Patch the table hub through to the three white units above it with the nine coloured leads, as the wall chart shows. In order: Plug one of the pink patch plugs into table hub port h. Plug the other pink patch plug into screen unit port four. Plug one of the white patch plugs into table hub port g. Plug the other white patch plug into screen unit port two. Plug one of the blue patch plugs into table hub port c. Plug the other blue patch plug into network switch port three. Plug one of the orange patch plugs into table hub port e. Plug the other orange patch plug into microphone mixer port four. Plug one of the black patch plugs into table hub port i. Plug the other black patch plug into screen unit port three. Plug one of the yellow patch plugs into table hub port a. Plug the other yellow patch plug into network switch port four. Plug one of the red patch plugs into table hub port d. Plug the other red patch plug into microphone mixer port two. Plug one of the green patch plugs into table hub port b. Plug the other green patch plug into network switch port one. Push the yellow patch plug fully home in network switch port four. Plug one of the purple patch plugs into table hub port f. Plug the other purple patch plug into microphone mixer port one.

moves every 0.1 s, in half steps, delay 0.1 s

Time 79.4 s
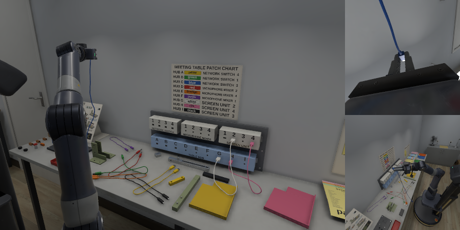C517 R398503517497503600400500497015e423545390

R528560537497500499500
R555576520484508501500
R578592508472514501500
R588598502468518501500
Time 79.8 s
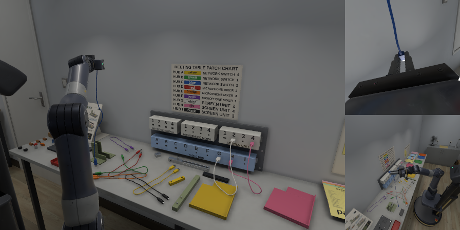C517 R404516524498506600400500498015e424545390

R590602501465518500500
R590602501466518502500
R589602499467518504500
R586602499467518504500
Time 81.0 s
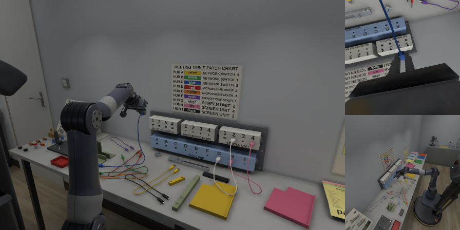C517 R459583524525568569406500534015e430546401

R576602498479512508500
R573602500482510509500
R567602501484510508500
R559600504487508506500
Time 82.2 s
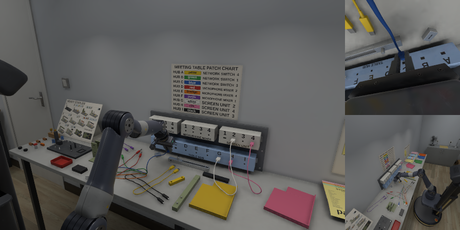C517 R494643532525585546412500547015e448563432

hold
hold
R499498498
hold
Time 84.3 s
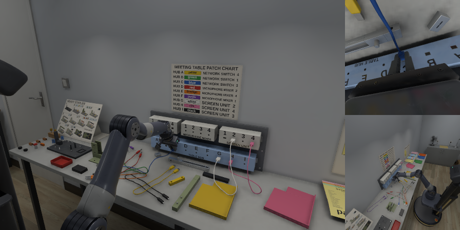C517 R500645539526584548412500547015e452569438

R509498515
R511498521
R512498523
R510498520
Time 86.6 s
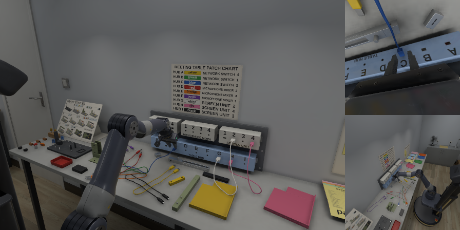C517 R498639538525583550410500544030e451567436

R409452478498454501500
R402458478498448501500
R399464478498448501500
R398470479500446500500
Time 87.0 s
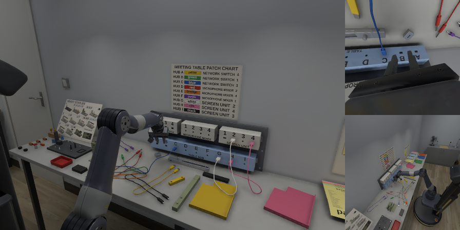C517 R475628534503584555400500505030e443557425

R398478479500446500500
R399484478498446501500
R398488476498446501500
R400490475498446501500
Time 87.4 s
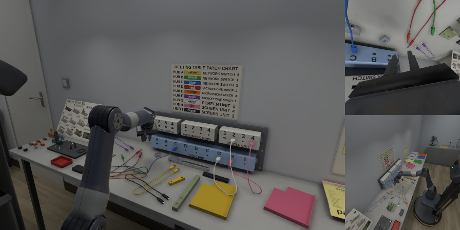C517 R453624529481584551406500465030e439554421

R399496473497446499500
R399502473499448498500
R399506473500446500500
R402510474500446500500
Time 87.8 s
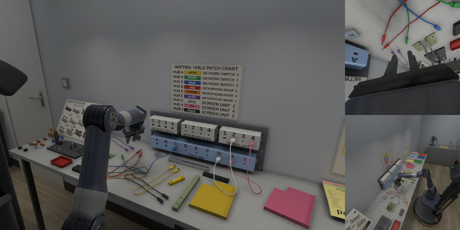C517 R430624524463584539428500431030e435554421

R404518474500448500500
R405526472498448501500
R413534474497452499500
R423540477500456500500
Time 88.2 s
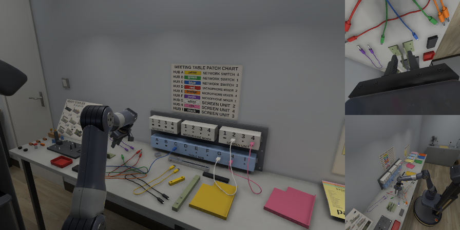C517 R412629519452585524455500410030e431555423

R430550478500460500500
R438554479500466500500
R449552482500472500500
R464544487500480500500
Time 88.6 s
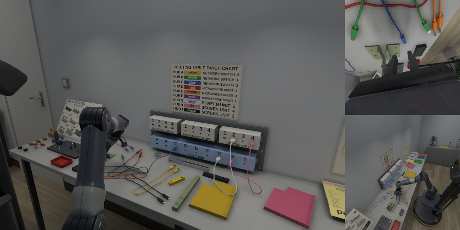C517 R396641514448585508485500401030e426559431

R481524493500490500500
hold
hold
hold
hold
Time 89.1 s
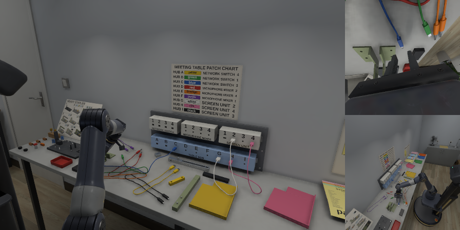C517 R393644514448585506489500401030e425560433

hold
R503498498
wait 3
R501520497502498515497
R501542497503496531500
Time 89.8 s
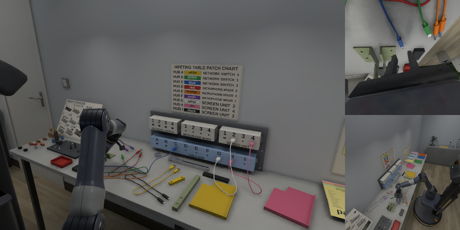C517 R393645514446584506489500401030e426561434

R501550497502496529500
R501542497503498517500
R501534497501500506500
R501522497
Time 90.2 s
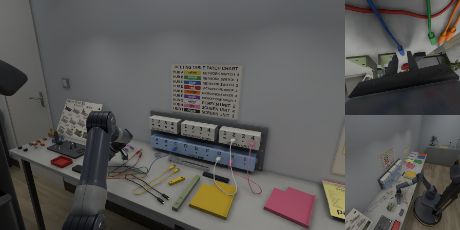C517 R393654514433574506492500400027e429565439

R501510497
hold
R502500499500500500473
hold
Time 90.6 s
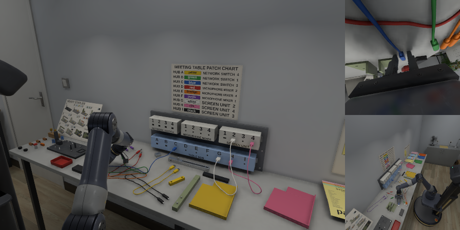C517 R393657513432573506491500400026e429566440

hold
hold
hold
hold
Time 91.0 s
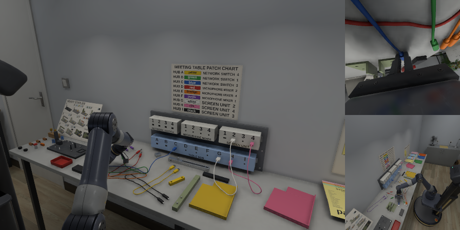C517 R394657513432573506491500400011e429566440

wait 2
R503468498500502500500
R509436499503506501500
R517414501504510500500
R525408506509516499500
R534402514520524497500
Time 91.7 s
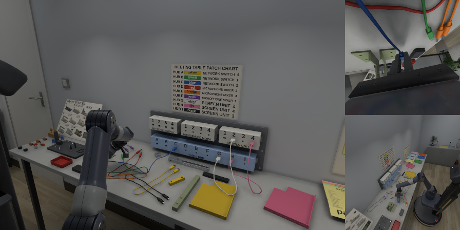C517 R396644514433573511486502401011e430559431

R542398519527530495500
R551400522530536491500
R558406525530540488500
R561420526531540486500
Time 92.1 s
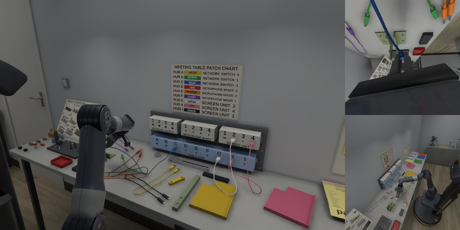C517 R406622519443571541463522410011e430550414

R562434525532542483500
R566448523530542479500
R567458522529544478500
R566468520526544477500
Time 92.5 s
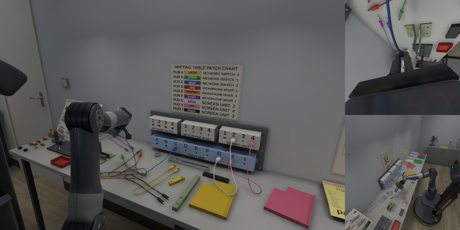C517 R420609524471565570443547433011e428546401

R565474518523542476500
R556484515517534478500
R544490510513528480500
R541494510510526482500
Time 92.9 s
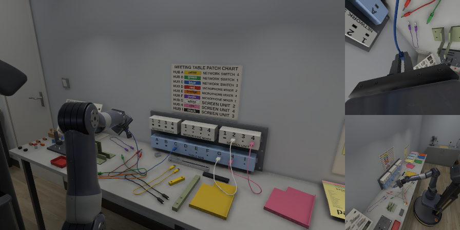C517 R432605528500556583437564456011e427546399

R539496509508524483500
R540496508508524483500
R542496507510526482500
R546496507509528480500
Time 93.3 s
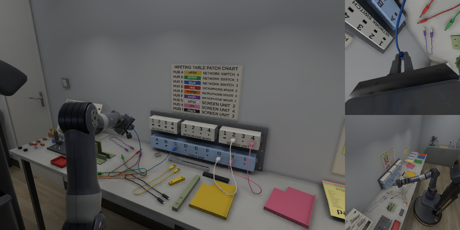C517 R440604530522549584440575472011e426546401

R556496508508534474500
R565496510509540469500
R567498510507544465500
R569498509504544465500
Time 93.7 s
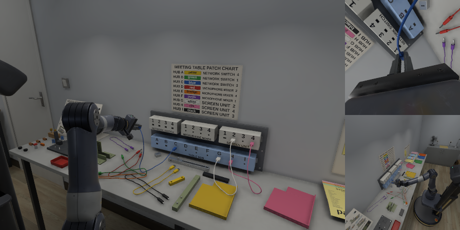C517 R454603532555535576454588493011e425550412

R567502506502544466500
R566508504498544466500
R566516504495544465500
R564522505492542468500
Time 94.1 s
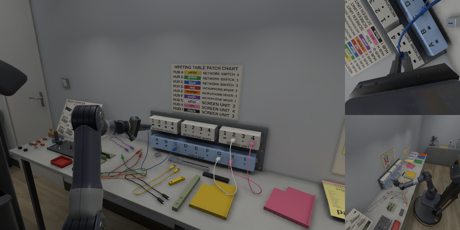C517 R468605534583517553478597504011e424558430

R561530512491538470500
R555534520493532476500
R544534529495520484500
R529526529497508495500
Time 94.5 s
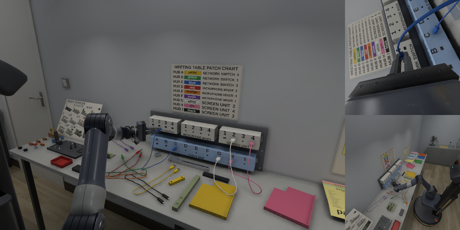C517 R481612538596501528499600501011e426573448

R515514517499502498500
hold
hold
hold
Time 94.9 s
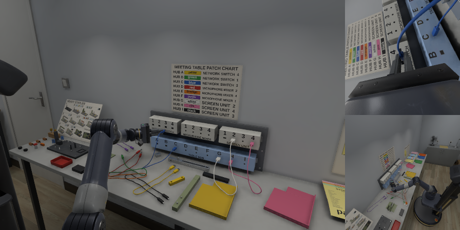C517 R483615541596500526500600500011e426576450

hold
R498492504
R496488509499500503500
R496486512
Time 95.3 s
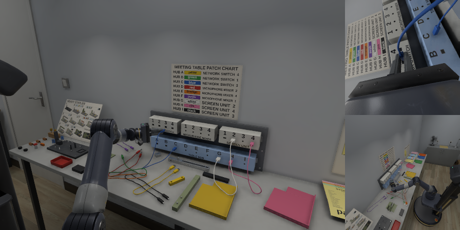C517 R483614542596500526500600500011e426576451

R496486512498498501500
R502490511
R507496507
R508498505
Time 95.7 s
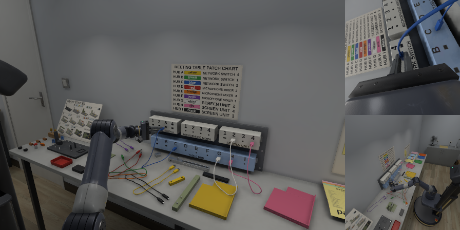C517 R483612545596501527499600499011e426577451

R507498503
R505496504
R506496506
R506498510
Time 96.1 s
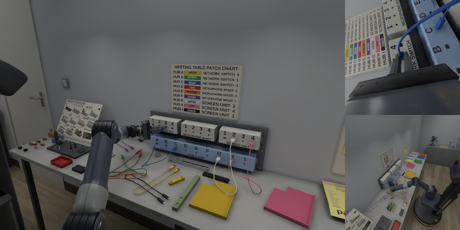C517 R484612547596501527499600499011e427578452

R510498517
R516498526
R520498532
R521498534
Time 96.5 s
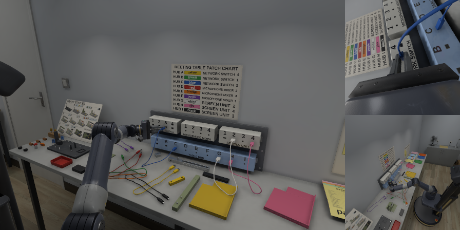C517 R484612547597502523498600498012e427581455

R504504502500500500500 B500500500
hold
hold
hold
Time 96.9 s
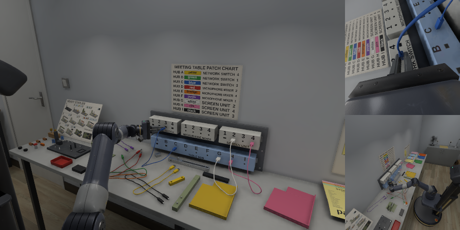C517 R484612548597502523499600498011e427581455

hold
R501498497
R501498494
R502496492
R503494493502500499500
R501494494
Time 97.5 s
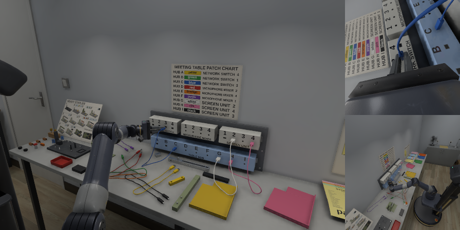C517 R484612547597502523499600498011e427581454

hold
hold
R501498497
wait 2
R503498498
R504496500
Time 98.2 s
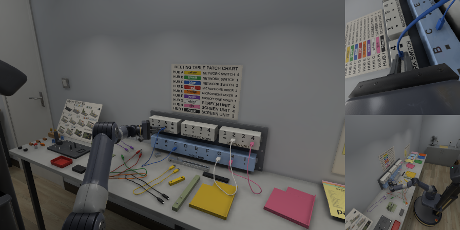C517 R484612547597501523499600499011e427580454

R504496502
R502498503
R504498502
R504498502
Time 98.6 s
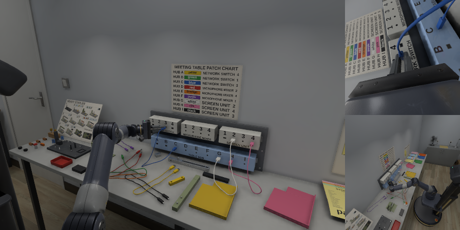C517 R485612548597501523499600499011e427581455

R504498502
hold
hold
R507498507
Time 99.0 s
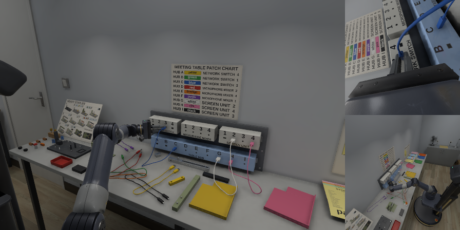C517 R485612548597501523499600499011e427582455

R512498516
R514498522
R514498522
R512498519
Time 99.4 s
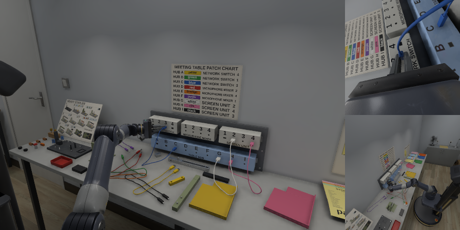C517 R486612550598501521499600499011e428585457

hold
R512498516
hold
R511498514
R506498506
R502498499
R501498497
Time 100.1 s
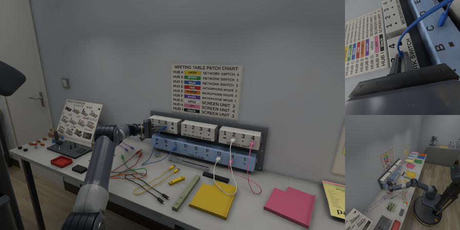C517 R486612550598501522499600499011e428585457

R501498497
hold
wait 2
R501498497
R498498497
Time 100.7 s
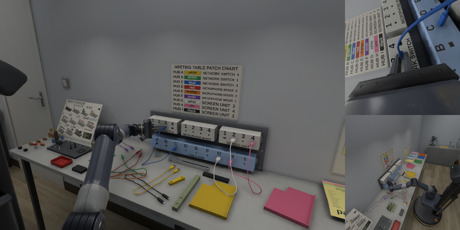C517 R486612550597501523499600499011e428583456

hold
hold
R499498498
R499498498500500500515
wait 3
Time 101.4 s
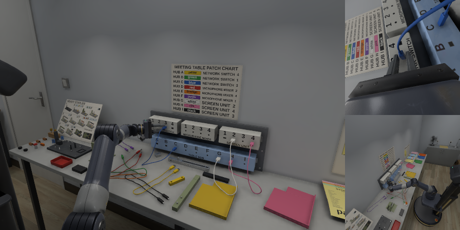C517 R486612550597501523499600499026e427584456

R498498497
R474498495502500499500
R449498489
R442498463505500504500
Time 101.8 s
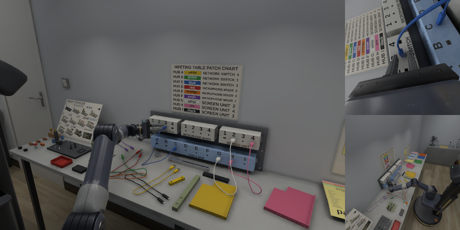C517 R482612550597501524500600499026e426584456

R452496438507502512500
R469492439515504528500
R484494456520506544500
R494494468523506549500
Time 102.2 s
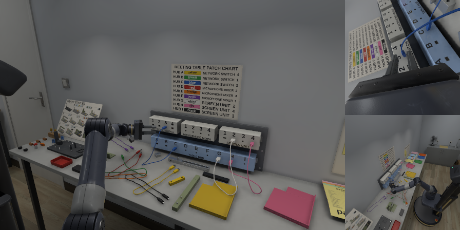C517 R473611539597513522485599508026e421574449

R498494473523506549500
R498494478523504549500
R497492480521504550500
R495492480521504550500
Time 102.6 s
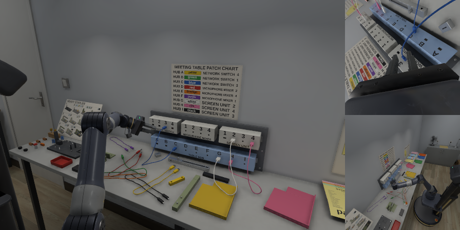C517 R472610534587543524452584526026e423565439

R495492480521504550500
R495492480521504550500
R493490481520504551500
R492490479520502551500
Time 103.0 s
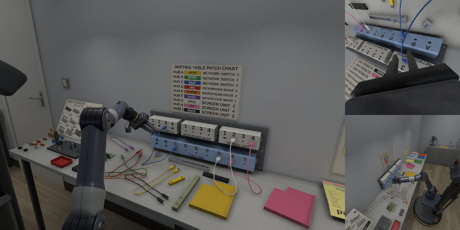C517 R470609531567568531426555539026e427558430

R490488480520502551500
R490488480519500550500
R487488482518496548503
R472496477514484538500
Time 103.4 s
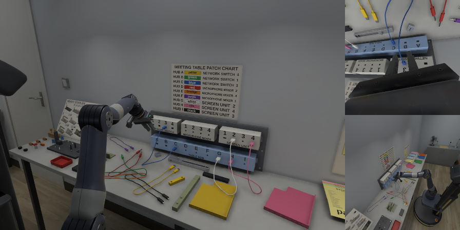C517 R468607527538583541413517545026e432553420

R455504473509468525500
R442508470503456512500
R434510470500450504500
R432512469498446501500
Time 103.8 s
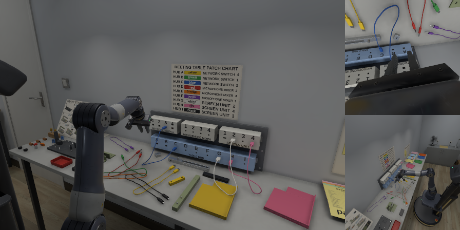C517 R455608521509585552401500517029e432548408

R433510468500446500500
R432510466500444500500
R433512464500444500500
R433514464500444500500
